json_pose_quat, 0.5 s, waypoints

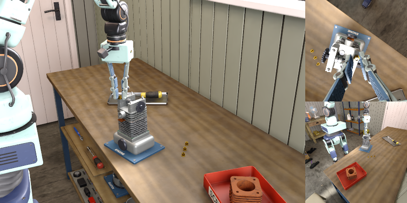R 394 241 223, 0 1 -100, -82 58 1, 18. Base. Camera 97 -823 680, 33 85 -41, 93 -38 -3
{"arm": {"position": [0.394, 0.241, 0.223], "rotation": [0.000, 0.460, -0.888, -0.004], "gripper": 0.018}, "base": [0.000, 0.000, 0.000]}

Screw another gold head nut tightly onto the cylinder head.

{"arm": {"position": [0.412, 0.227, 0.247], "rotation": [0.000, 0.562, -0.827, -0.003]}}
